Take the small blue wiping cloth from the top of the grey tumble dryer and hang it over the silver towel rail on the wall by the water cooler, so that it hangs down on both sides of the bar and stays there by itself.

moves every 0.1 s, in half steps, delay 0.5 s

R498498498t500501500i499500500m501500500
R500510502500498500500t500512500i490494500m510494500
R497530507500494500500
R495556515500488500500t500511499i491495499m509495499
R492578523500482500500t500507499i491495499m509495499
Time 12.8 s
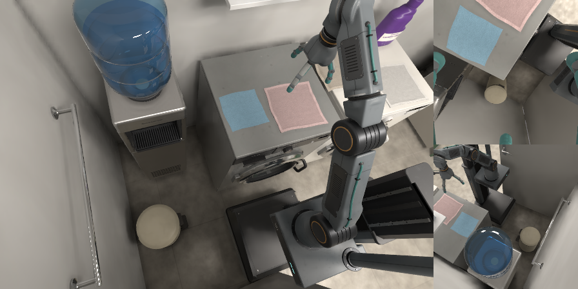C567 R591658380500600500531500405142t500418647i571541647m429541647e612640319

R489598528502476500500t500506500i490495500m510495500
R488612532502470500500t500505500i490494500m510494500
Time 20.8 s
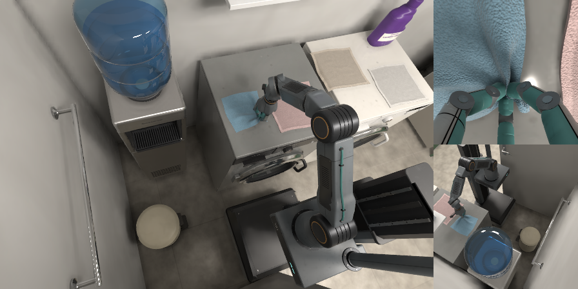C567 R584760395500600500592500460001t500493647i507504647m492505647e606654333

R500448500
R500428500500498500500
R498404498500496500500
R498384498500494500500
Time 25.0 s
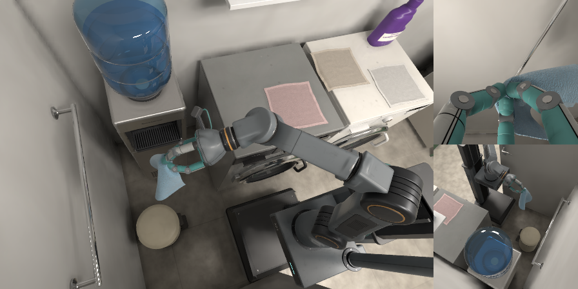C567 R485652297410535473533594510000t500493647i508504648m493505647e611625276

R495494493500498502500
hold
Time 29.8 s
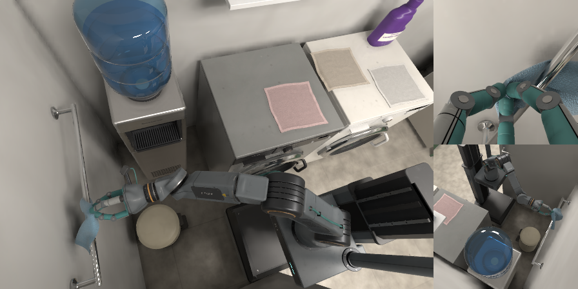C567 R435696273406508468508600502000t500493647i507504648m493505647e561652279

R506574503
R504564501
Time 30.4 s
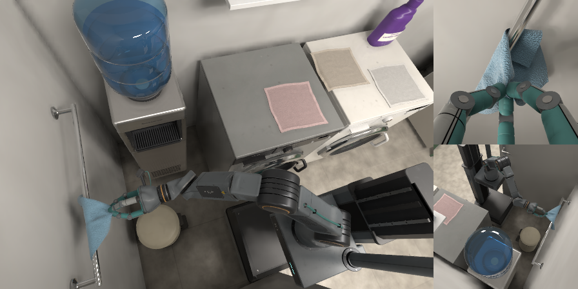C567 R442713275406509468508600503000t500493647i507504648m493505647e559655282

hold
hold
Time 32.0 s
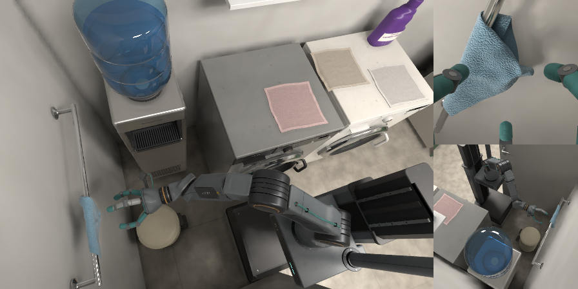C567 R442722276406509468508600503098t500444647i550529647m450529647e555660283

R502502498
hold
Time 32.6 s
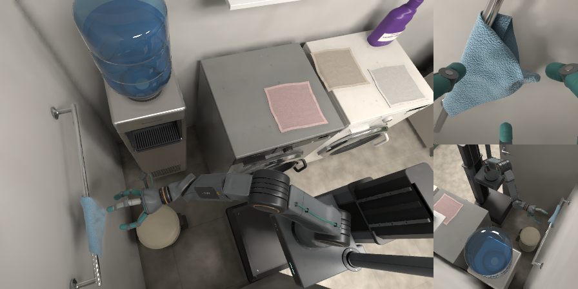C567 R442722275406509468508600503101t500442647i551529646m449529647e554660283

R569478523
R584472528
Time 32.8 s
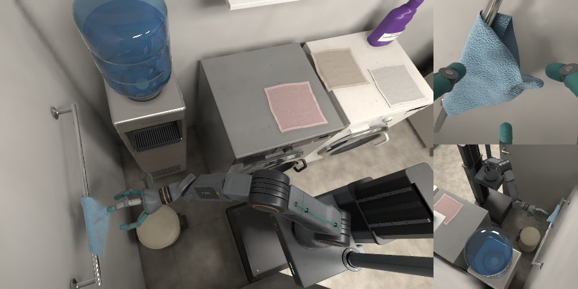C567 R442723275406509468508600503101t500442647i551529646m449529647e554660283

R600468533
R609464535
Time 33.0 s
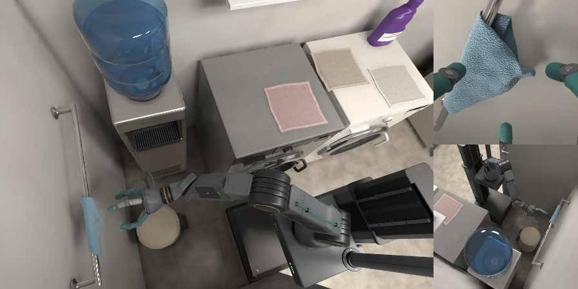C567 R443722276406509468508600502101t500442647i551529646m449529647e555660283

R607466535500500500500
R600468531
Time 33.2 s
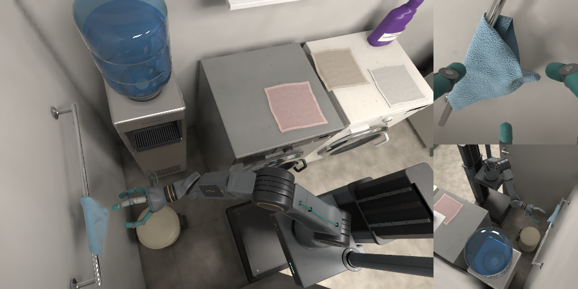C567 R447721277406509468508600503101t500442647i551529646m449529647e557658284

R583474526
R567478521
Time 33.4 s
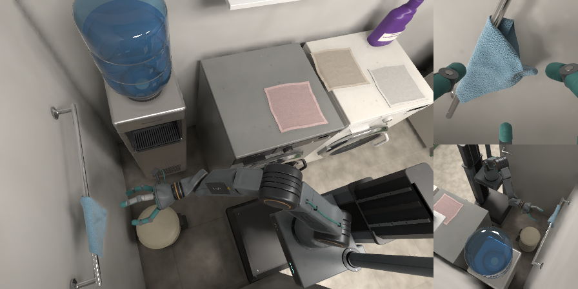C567 R454719280406509468508600503101t500442647i551529646m449529647e560654285

R544486514
hold
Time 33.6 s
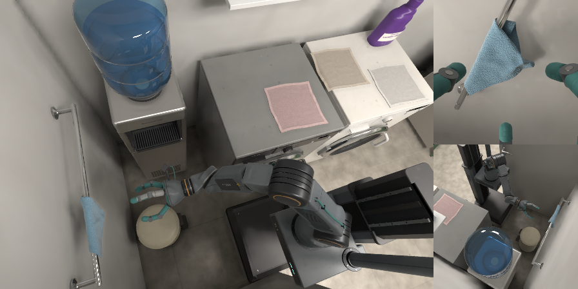C567 R463716283406508468508600503101t500442647i551529646m449529647e566649286

hold
hold
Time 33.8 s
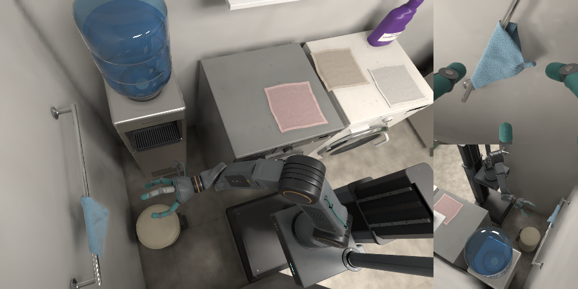C567 R471714285406509468508600503101t500442647i551529646m449529647e571645288

hold
hold
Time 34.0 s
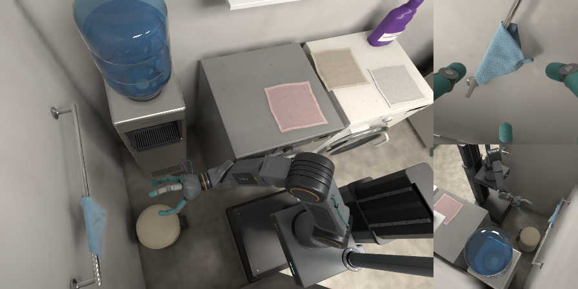C567 R476712287406509468508600502101t500442647i551529646m449529647e575643288

hold
hold
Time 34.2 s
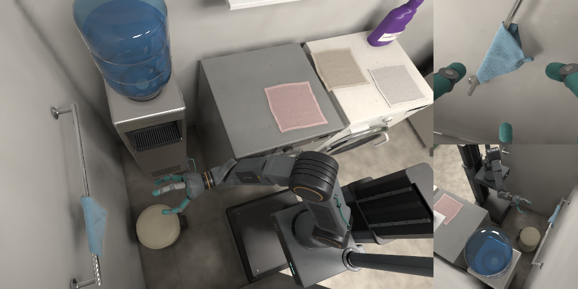C567 R477712287406509468508600502101t500442647i551529646m449529647e577641289

hold
hold
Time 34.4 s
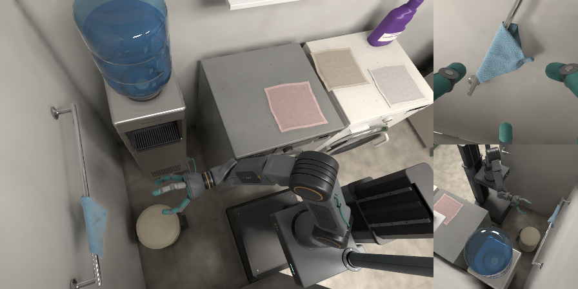C567 R478712287406509468508600502101t500442647i551529646m449529647e577641289

hold
hold
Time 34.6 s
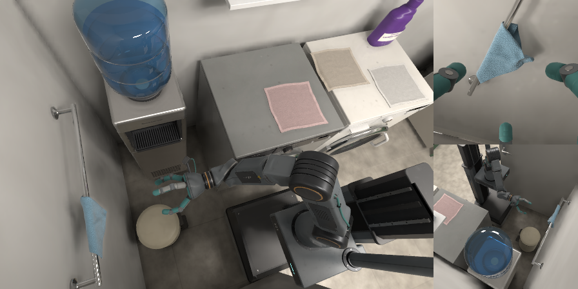C567 R478712287406509468508600502101t500442647i551529646m449529647e577641289

hold
hold
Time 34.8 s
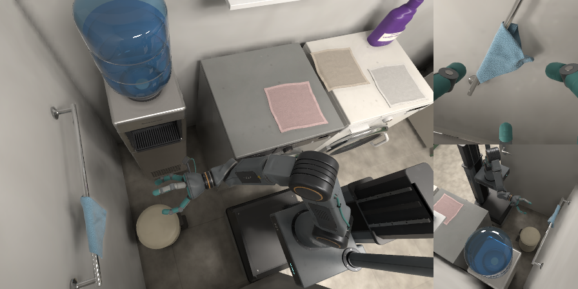C567 R478712287406509468508600503101t500442647i551529646m449529647e577641289

hold
hold
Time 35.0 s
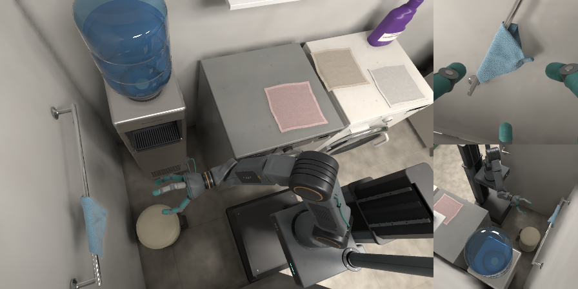C567 R478712287406509468508600503101t500442647i551529646m449529647e577641289

done
